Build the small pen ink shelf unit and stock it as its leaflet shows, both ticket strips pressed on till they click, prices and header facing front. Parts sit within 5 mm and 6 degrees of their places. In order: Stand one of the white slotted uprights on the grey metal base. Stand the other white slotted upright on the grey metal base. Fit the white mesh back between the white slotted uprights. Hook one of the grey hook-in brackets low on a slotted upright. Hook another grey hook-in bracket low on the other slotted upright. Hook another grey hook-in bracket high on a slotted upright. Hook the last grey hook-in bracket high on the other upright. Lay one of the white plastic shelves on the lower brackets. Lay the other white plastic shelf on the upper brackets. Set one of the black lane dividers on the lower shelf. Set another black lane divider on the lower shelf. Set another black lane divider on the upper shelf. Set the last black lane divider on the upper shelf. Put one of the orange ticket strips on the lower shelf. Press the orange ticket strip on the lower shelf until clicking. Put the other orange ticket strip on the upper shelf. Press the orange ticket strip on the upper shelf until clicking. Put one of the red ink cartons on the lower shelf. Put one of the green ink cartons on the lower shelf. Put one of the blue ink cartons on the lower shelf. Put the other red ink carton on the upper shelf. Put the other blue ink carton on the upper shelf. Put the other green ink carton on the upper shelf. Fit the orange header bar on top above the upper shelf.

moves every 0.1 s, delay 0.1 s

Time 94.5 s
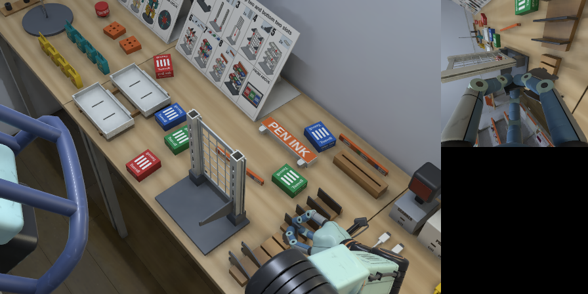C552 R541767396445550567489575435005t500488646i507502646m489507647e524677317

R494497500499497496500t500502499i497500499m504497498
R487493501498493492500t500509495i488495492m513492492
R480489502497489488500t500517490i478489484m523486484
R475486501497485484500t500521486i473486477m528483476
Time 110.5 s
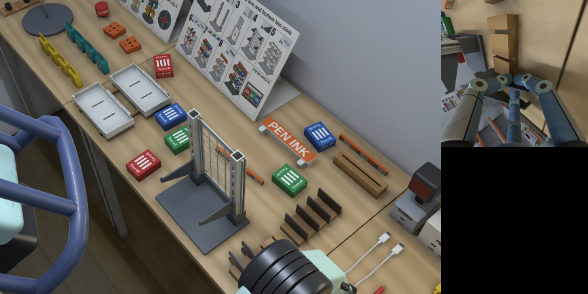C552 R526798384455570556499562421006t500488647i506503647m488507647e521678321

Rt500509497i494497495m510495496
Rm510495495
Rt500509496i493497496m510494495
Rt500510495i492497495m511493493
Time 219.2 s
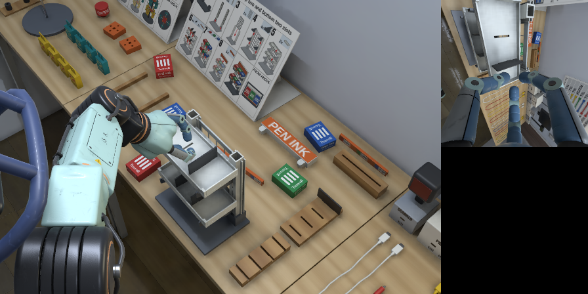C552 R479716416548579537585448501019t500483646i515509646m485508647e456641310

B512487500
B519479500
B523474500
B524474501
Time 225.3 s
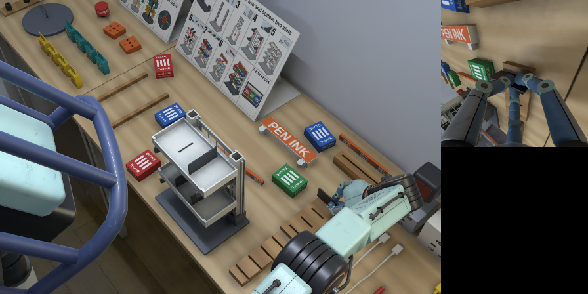C552 R572792429464582545507550414004t500492647i508505647m489506648e536712343

Rt500530476
hold
Rt500529477
hold
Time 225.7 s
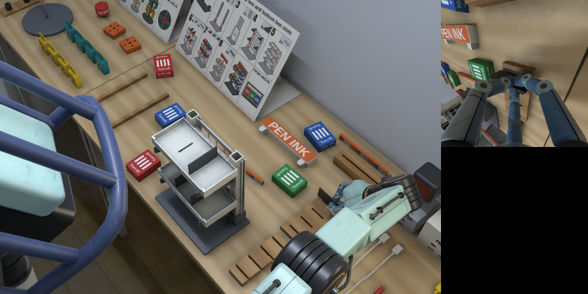C552 R572792429464582545507550414000t500494645i505502645m491505647e536712343

hold
R501491500
R501481500
R500474500
R500472500
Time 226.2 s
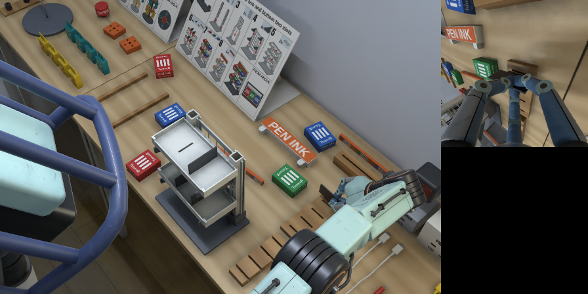C552 R572787429464582545507550414000t500494645i505502645m491505647e536709343

R500475501
R500483500
R500491500
hold
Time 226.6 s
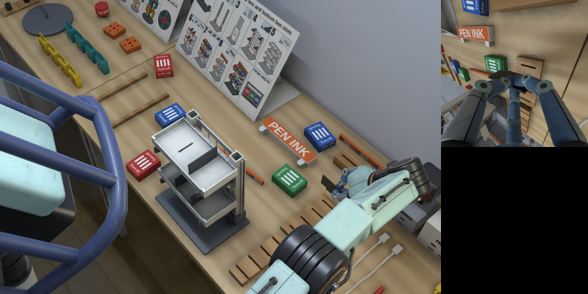C552 R572777429465582545507550414000t500494645i505502645m491505647e535704342

hold
hold
R495499500500495497500
R490497500499489492500
R485494501498484488500
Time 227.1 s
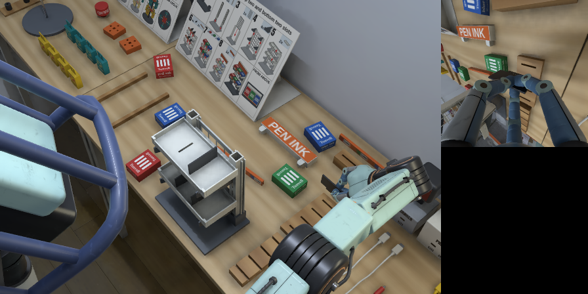C552 R572777429465583544510550414000t500494645i505502645m491505647e534703342

R481492501498478485500
R479490500498475484500
R479488499497472483500m539477460
R480486499497471483500
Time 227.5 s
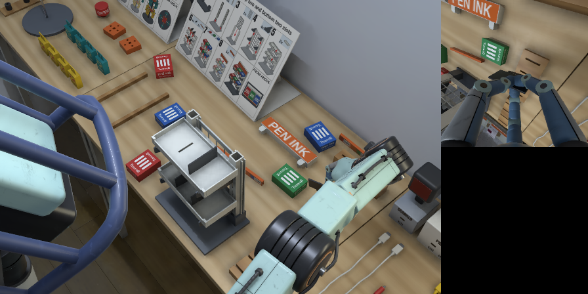C552 R565774429471589534541544420000t500494645i505502645m491505647e527695345

R480485499498470484500
R481485499498470485500
R482485499497470486500
R482484499497470486500
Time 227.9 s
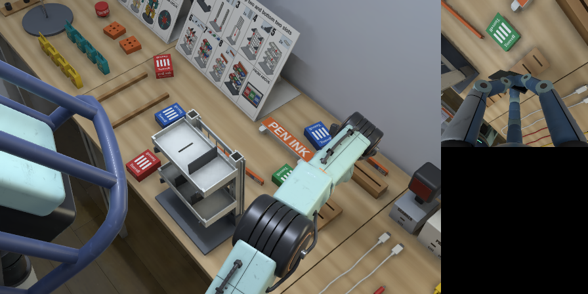C552 R556768428484597519584523451000t500494645i505502645m491505647e518686346

R482482499497469487500
R483481499497469488500
R483482499496469489500
R483481500496469489500
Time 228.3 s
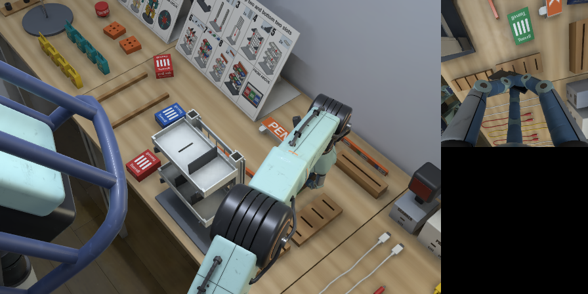C552 R548760427498599511600503495000t500494645i505502645m491505647e510678346

R483481501496469490500
R483481500495469490500
R482480500495468491500
R481479501495468491500
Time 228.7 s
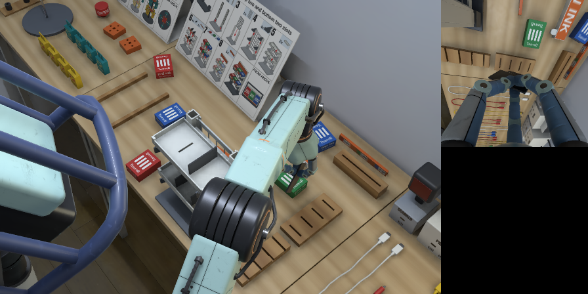C552 R541752427511599507590488542000t500494645i505502645m491505647e502671344

R481479501495469492500
R479479501494469492500
R478478502494468492500
R478477502494469492500
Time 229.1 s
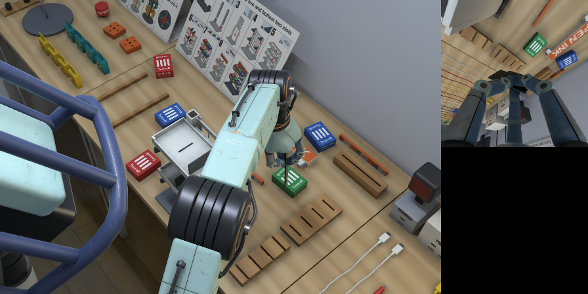C552 R533742427521598507557482580000t500494645i505502645m491505647e494665341

R476475501494468492500
R474476501494468491500
R472476501494469491500
R470477501494469491500
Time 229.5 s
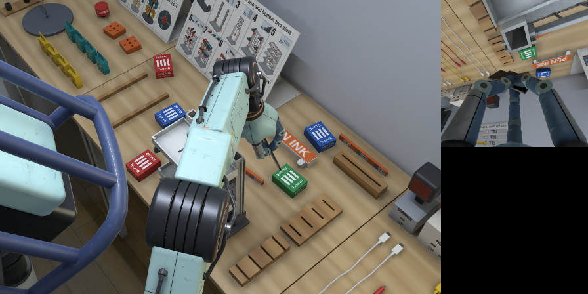C552 R522732427530595511510485598000t500494645i505502645m491505647e487658337

R469478502493468491500
R468481502493468491500
R467485501493469491500
R466489500492469491500
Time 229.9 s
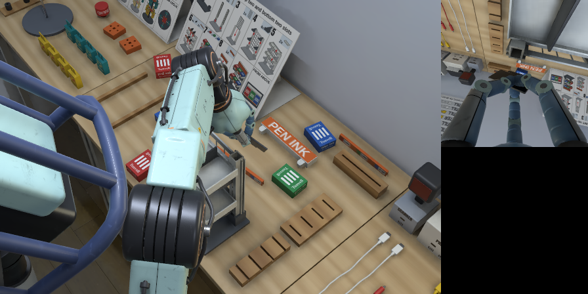C552 R509722428537591518462497592000t500494645i505502645m491505647e480653331

R466492500492469490500
R466495501492470490500
R466498501491470489500
R466501500491470489500
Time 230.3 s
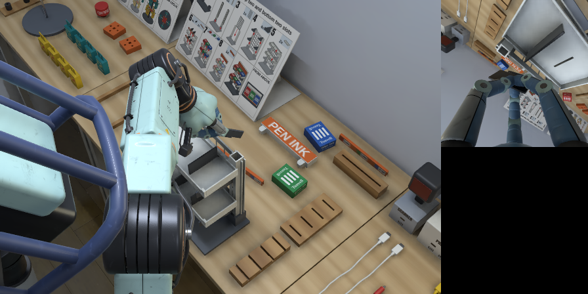C552 R494718428540588526425516564000t500494645i505502645m491505647e474650327

R467504500491471489500
R469508501491472489500
R472513502492473489500
R480517502494479491500
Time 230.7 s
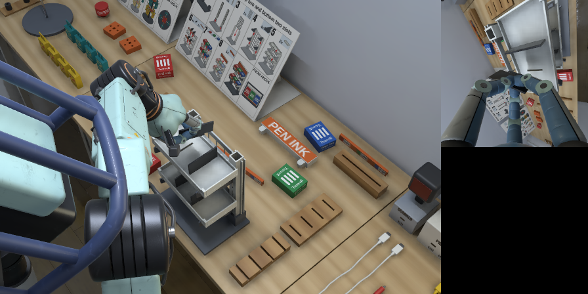C552 R479720429543584533410538522000t500494645i505502645m491505647e470649325

R487519503495484494500
R495517504497490497500
R501514503
R502508502500499500500
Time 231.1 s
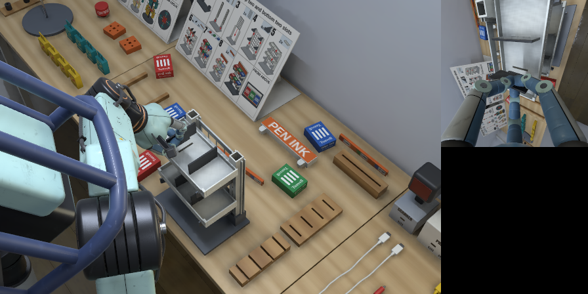C552 R473727430543582537412548496000t500494645i505502645m491505647e467650327

hold
R500500500500500500500
hold
hold
R502503500
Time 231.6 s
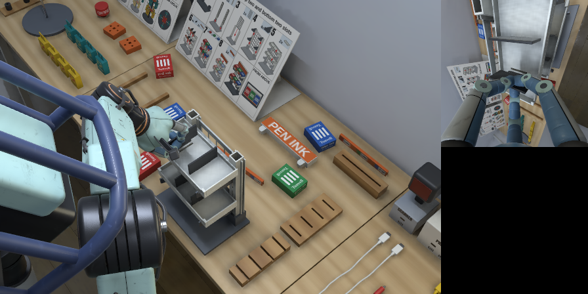C552 R473730431543582538412548495000t500494645i505502645m491505647e467650328

R503506501501501501500
R502506501
R501504500
R501503500
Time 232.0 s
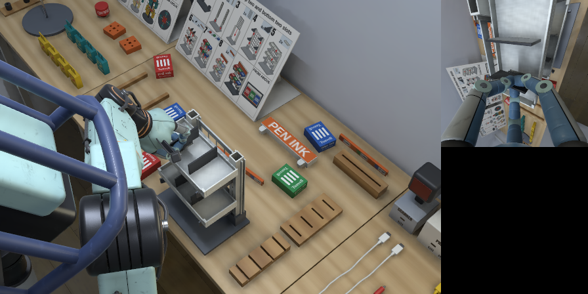C552 R474732431542582538412547496000t500494645i505502645m491505647e468651328

R500503500
R500502500
R500501500
hold
hold
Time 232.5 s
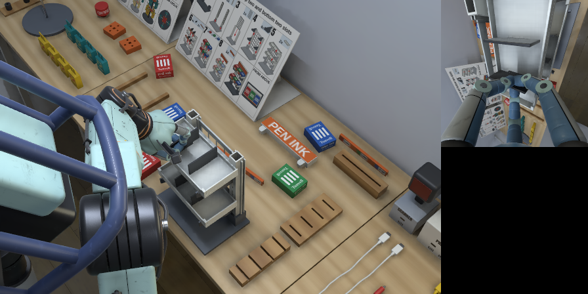C552 R474733431542582538412547496000t500494645i505502645m491505647e468651328

hold
R501502500
R501503500
R501503500
R501503501
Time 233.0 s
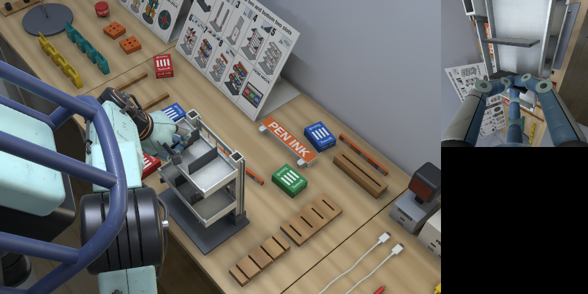C552 R475733431542582538412547496000t500494645i505502645m491505647e468651329

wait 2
R500500500
hold
Rt500523484i472484475m532481473
Rt500508495i489494493m512493493
